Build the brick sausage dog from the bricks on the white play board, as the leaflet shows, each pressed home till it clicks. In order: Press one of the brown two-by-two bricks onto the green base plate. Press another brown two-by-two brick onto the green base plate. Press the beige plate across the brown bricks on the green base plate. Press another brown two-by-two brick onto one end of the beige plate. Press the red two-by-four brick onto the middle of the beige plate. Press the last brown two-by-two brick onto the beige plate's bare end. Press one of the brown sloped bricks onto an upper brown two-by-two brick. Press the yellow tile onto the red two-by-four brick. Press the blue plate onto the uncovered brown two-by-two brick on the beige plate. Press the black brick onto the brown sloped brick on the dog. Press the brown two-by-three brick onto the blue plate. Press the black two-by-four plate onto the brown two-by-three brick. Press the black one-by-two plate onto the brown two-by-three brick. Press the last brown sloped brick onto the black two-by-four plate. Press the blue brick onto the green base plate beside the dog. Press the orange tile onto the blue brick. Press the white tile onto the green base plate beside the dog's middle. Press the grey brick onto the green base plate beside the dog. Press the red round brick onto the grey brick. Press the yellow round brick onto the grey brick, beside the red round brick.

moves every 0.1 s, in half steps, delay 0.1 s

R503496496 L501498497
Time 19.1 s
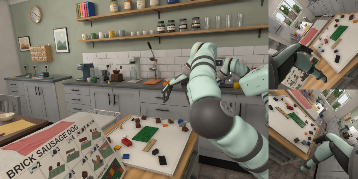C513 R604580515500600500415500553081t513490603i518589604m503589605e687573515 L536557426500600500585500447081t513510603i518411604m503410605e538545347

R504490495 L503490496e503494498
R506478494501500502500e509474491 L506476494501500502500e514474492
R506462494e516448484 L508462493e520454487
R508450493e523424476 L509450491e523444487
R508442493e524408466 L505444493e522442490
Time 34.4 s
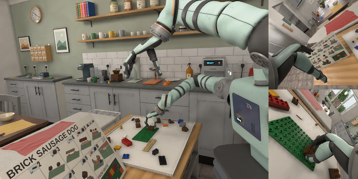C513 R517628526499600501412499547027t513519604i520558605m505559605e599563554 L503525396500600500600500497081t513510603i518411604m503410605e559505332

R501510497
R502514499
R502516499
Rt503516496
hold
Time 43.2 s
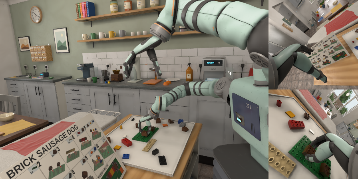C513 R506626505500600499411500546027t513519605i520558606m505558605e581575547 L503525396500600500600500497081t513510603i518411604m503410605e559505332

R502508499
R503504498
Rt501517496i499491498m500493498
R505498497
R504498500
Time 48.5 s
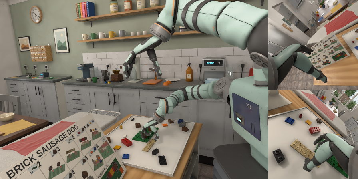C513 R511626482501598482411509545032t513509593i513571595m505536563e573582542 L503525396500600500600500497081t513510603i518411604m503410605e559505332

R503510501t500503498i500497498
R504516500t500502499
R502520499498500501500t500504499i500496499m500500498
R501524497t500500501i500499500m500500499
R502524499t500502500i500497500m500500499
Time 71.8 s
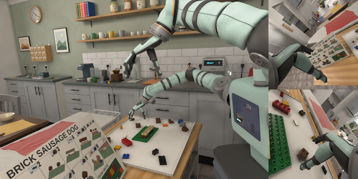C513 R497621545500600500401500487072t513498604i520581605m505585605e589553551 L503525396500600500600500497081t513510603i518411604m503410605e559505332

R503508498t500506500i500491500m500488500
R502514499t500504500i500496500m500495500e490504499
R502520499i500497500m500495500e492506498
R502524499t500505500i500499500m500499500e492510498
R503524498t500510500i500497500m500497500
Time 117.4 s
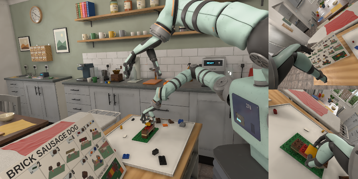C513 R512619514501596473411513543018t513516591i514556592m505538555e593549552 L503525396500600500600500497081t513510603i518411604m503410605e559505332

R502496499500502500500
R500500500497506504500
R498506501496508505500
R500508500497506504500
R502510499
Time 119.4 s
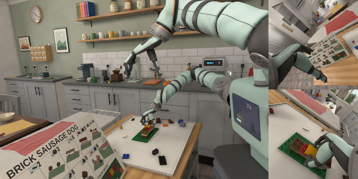C513 R511622515498596471412512547018t514516591i515556591m505537556e593550552 L503525396500600500600500497081t513510603i518411604m503410605e559505332

Rm500501498
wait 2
R502498499t499501499i500497499
R502496499t501500500i500499500m500499501
R502494499t500499500i500501500
Rt500498500i500502500
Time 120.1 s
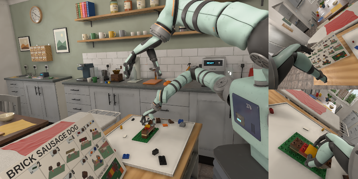C513 R511622515498596471413512547018t514516591i515556592m505537555e593550552 L503525396500600500600500497081t513510603i518411604m503410605e559505332

R503492496t500497500i500503500
R503490496i500504500
R502486499t499500500i499505500m500500503
R502484499t500504500i500497500m500500507
R503486498503500501500t500506500i500495500
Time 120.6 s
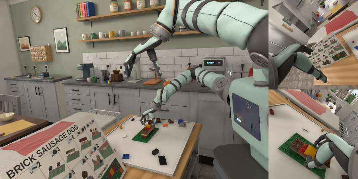C513 R511620515498596471413512547023t514514591i514561592m505536557e594549552 L503525396500600500600500497081t513510603i518411604m503410605e559505332

R503492498507500501500
R503494496513500499500t500505500i500495500
R504496495517498497500i500495500
R505498497524498498500t500503499i500495500
R506498494529498498500t501503499i501495500
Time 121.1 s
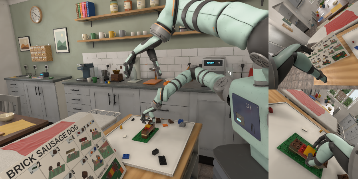C513 R512619515499598482412508547011t514521591i515553592m505537562e591550552 L503525396500600500600500497081t513510603i518411604m503410605e559505332

R506496494527500499500t501503500i501495500
R505498497520500498500t501504500i501495500
R503502498511500499500t500504500i500495500
R503506498t500504500i501495500
R502508499t500504500i501496500
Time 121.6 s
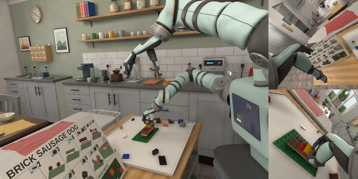C513 R512620515500600500412500548003t515526591i516546592m505537562e587553551 L503525396500600500600500497081t513510603i518411604m503410605e559505332

R502508499t500504500
R502508499t500504500i500499500
R503512498t500504500
R503514498t500504500
R502514499t500504500
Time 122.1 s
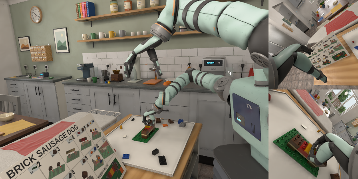C513 R512622515500600500412500548000t515532590i517542591m505537562e587554551 L503525396500600500600500497081t513510603i518411604m503410605e559505332

R502514499
Rt500503501
Rt500503501
Rt500503501
R502512499t501500500i500499500
R502504499500500500500t501503498i500496498m500500498
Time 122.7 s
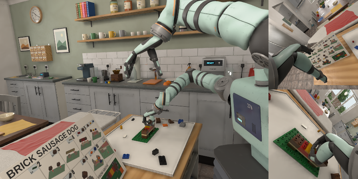C513 R513622515499600500412499548000t514534590i517543591m505537562e587554551 L504525396500600500600500497081t513510603i518411604m503410605e559505332

R502494499t501505497i501495497
R501484497t501503498i500498499
R499476489500498500500t501500500i499502500m500500501
R488474466498494501500t500492501i498511501e478498494
R471480440496488500500t499486501i498516501e456510486
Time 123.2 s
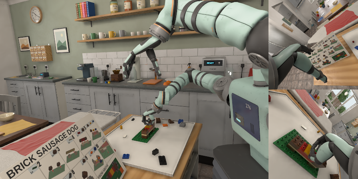C513 R511619513499600499412500547000t515533590i516544591m505537561e585553550 L503525396500600500600500497081t513510603i518411604m503410605e559505332

R457490423493484499500t498482501i497519501m500500501
R450500414492482498500t499487501i498514500
R449504409493482499500t499492501
R452504410491482500500t500497500
R452506410491482500500
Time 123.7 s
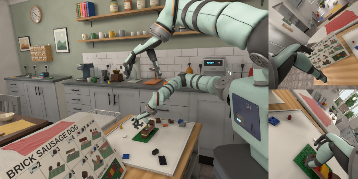C513 R499619491501600493405504532023t513515591i513565591m505537562e567562542 L503525396500600500600500497081t513510603i518411604m503410605e559505332

R451508408491482500500t500499499
R451510408492482498500
R450512411492482498500
R455516420493484499500
R463514434494486501500
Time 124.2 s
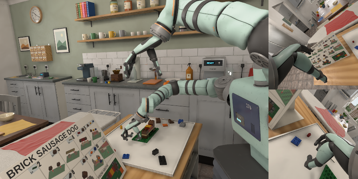C513 R486622469506599487402508517025t513514590i513565591m505537562e554569529 L503525396500600500600500497081t513510603i518411604m503410605e559505332

R476512454496490500500
R488510475497494502500
R497504490
R501500497
R502498499500500500500
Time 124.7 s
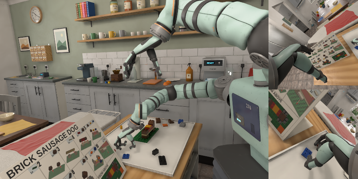C513 R480626458507598484401509509025t513514590i513565591m505537562e548573521 L503525396500600500600500497081t513510603i518411604m503410605e559505332

hold
hold
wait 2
R504496503
hold
hold
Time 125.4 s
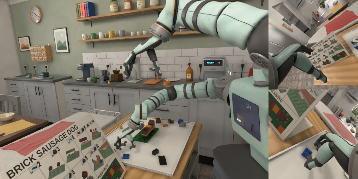C513 R480626458507598484401509509025t513514590i513565591m505537562e548573521 L503525396500600500600500497081t513510603i518411604m503410605e559505332

hold
R500508500
R500520500e499508494
R500528500e499512494
R502528499
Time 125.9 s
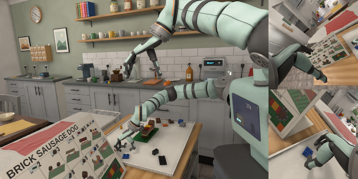C513 R480630458507598484401509509025t513514590i513565591m505537562e548575520 L503525396500600500600500497081t513510603i518411604m503410605e559505332

R503528501
R503522501t500502500i500497500
R502516499t501504500i501495500
R502508499
Rt500503500i500495500
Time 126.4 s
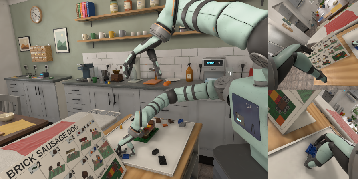C513 R480636458507598484401509509021t514516590i514562591m505537562e548578520 L503525396500600500600500497081t513510603i518411604m503410605e559505332

Rt500502500i500496500
Ri500496500
Rt500498500i500499500
Rt500501499i501498499m500500498
Ri500498499m500500497
Rt500504499i500496499
Rm500500497
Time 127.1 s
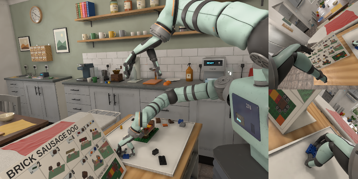C513 R480636458507598484401509509017t514518590i514558591m505537560e548578520 L503525396500600500600500497081t513510603i518411604m503410605e559505332

Rm500500497
hold
R502500499m500500497
hold
R502498499
R503486501
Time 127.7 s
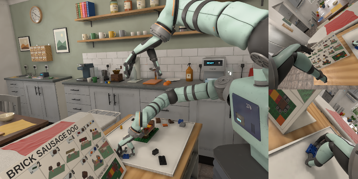C513 R480636458507598484401509509017t514519590i514559591m505537555e548578520 L503525396500600500600500497081t513510603i518411604m503410605e559505332

R506472506500502500500
R516462525497506499500
R531456547497512499500
R543458570497518499500
R550460582495520498500
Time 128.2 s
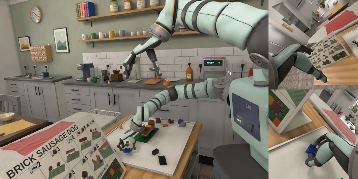C513 R484628465506598482402509515016t514519591i514559591m505537555e554572529 L503525396500600500600500497081t513510603i518411604m503410605e559505332

R551466588495520498500m500501499
R552470590495522496500
R554472589495522496500
R553476587496522497500
R549480580496520497500
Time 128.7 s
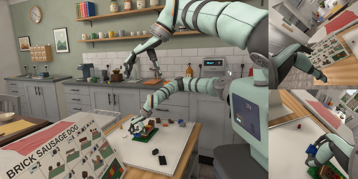C513 R498620490503597476407511534017t514519591i514559591m505538554e574561546 L503525396500600500600500497081t513510603i518411604m503410605e559505332

R545486569496518497500
R531494547497512499500
R517500527497506499500
R509500511500504500500
R504498503502502499500
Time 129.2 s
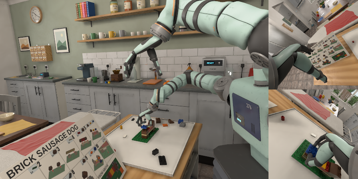C513 R506618504500596473411513545017t514519591i514559591m505538554e584556550 L503525396500600500600500497081t513510603i518411604m503410605e559505332

hold
hold
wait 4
R501496497
hold
hold
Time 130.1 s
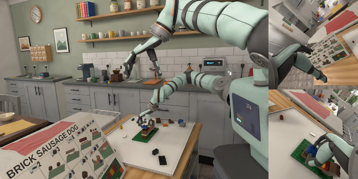C513 R506618504501596473412513545017t514519591i514559591m505538554e584556550 L503525396500600500600500497081t513510603i518411604m503410605e559505332

hold
R503502498
R502506499498502501500
R502510499
R502510499
R502508499
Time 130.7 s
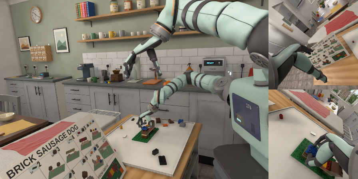C513 R506621504500596473412513546017t514519591i514559591m505538554e584557550 L503525396500600500600500497081t513510603i518411604m503410605e559505332

R501504497
R501500497
hold
R501498497
R502498495
R504498495
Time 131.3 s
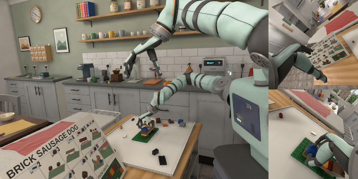C513 R506622503500596473412513546017t514519591i514559591m505538554e583558550 L503525396500600500600500497081t513510603i518411604m503410605e559505332

R506498499
R505498502
R504498503
R500498500
R499500498
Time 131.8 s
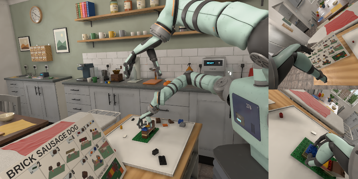C513 R506622504500596473412513546017t514519591i514559591m505538554e584557550 L503525396500600500600500497081t513510603i518411604m503410605e559505332

hold
R501502497
R501504497
hold
R502500499
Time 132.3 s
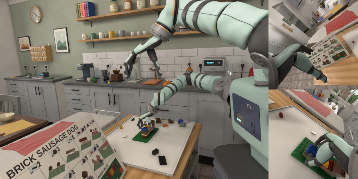C513 R506622504500596473412513546017t514519590i514558591m505538554e584558550 L503525396500600500600500497081t513510603i518411604m503410605e559505332

hold
Ri501497500
R502498499t500501500i500499500
R503496498t500499500i500501500
Rt500498500
R503496496t500497500i500502500
R503492498t499497500i499502500
R502486499
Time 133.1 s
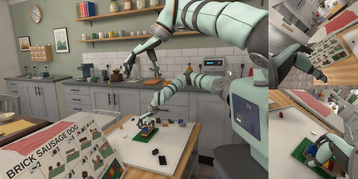C513 R506622504500596473412513546020t514516590i514560591m505538554e584557550 L503525396500600500600500497081t513510603i518411604m503410605e559505332

R502480499i500502500m500500501
R502476499t500503500i500498500m500499508
R502480499503500501500t501505500i501495500
R502488499507500501500
R503496498512498500500t500504500i500496501e488498495
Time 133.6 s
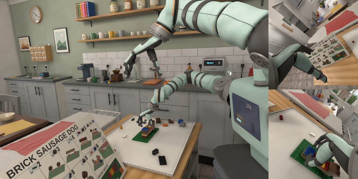C513 R506618504500597474412512546017t514518590i514558591m505537561e584556550 L503525396500600500600500497081t513510603i518411604m503410605e559505332

R503498498516498500500i500496501
R503498498523498501500t500502500i500495500
R505502497528498501500t501502500i501495500
R503498498525500500500t501503500i501495500
R503498496519500501500t500504500i500495500
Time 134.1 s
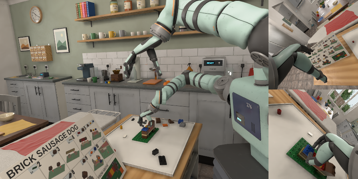C513 R507619504500600495411502546009t515523591i515551592m505537562e579557548 L503525396500600500600500497081t513510603i518411604m503410605e559504332

R503502498512500500500t500504500i500495500
R503506498t500504500i501495500
R502508499t500503500i501495500
R502508499t500503500i501495500
R502510499t500503500i500497500
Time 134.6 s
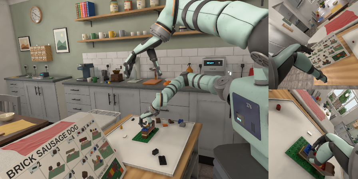C513 R507620504500600500411500546000t514528590i516543592m506537562e577559547 L503525396500600500600500497081t513510603i518411604m503410605e559504332

R502514499t500503501
R500516500t500503501
R500516500
Rt501502502
R501514502
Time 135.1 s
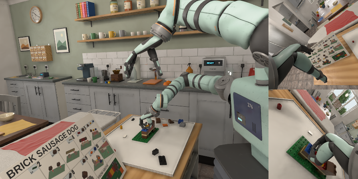C513 R507622504499600500411499546000t514532588i516542592m506537562e577560547 L504525396500600500600500497081t513510603i518411604m503410605e559505332

hold
hold
R500504500500500500500
R502496499t501499503
R503486498500498500500t501498502i500502500
R504478495500494500500t501497501i500505500
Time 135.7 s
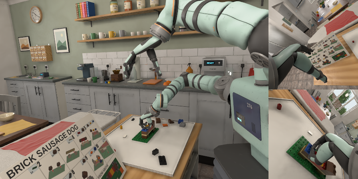C513 R507621504500600500411500546000t514532590i516543592m506537562e577559547 L503525396500600500600500497081t513510603i518411604m503410605e559505332

R507476487499478503500t500497500i499507499
R510478476498462501500i499506500
R509484472500448500500t500498500
R509490470500442500500
R507494467500438500500
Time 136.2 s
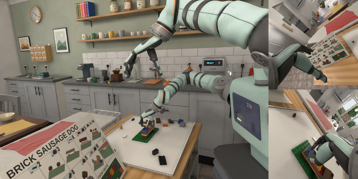C513 R509617498499600500400499510002t515529590i515550592m506537562e582556549 L503525396500600500600500497081t513510603i518411604m503410605e559504332

R508494466500436500500
R509494467497438499500
R509496467497438499500
R509496467500438500500
R508498466500438500500
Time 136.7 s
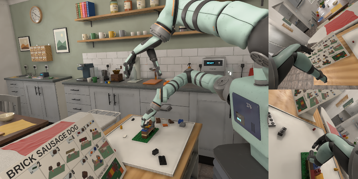C513 R511616490499600500410499457003t515528590i515550592m506537562e584554550 L503525396500600500600500497081t513510603i518411604m503410605e559504332

R508498466499438498500
R508498466499436498500
R509498467500436500500
R509500467498438501500
R508500466498438501500
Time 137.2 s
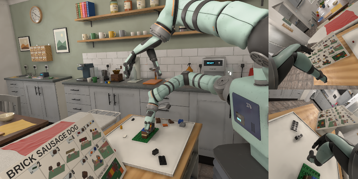C513 R513616481500600499454499411003t515528590i515550592m506537562e577559547 L503525396500600500600500497081t513510603i518411604m503410605e559504332

R508500466500438500500
R509500467500438500500e450522473
R509500467500438500500
R508500466502438499500
R508500466502438499500
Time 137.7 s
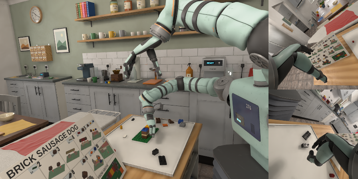C513 R515617472500600499512499401003t515528590i515550592m506537562e565565540 L503525396500600500600500497081t513510603i518411604m503410605e559505332

R509504467500438500500
R509504467500440500500
R509504470501446502500
R507504476501454502500
R506506483502468499500
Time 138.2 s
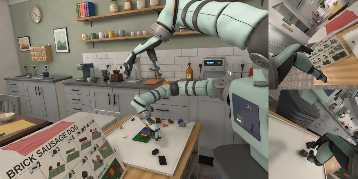C513 R516619464500600499561499421003t515528590i515550592m506537562e553570529 L503525396500600500600500497081t513510603i518411604m503410605e559505332

R505504488502480499500
R503500494
hold
R503498501
hold
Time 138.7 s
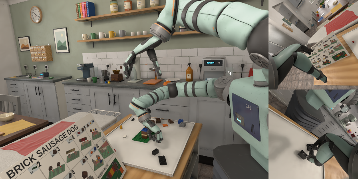C513 R517620462501600500568500427003t515528590i515550592m506537562e551570526 L503525396500600500600500497081t513510603i518411604m503410605e559505332

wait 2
Rt500499501i500501502m500500501
Rt500493508i499509509m499501510
Rt500481513i500523513m498511528
Rt501468512i503533510m498533539
Rt499471507i503528504m499549532
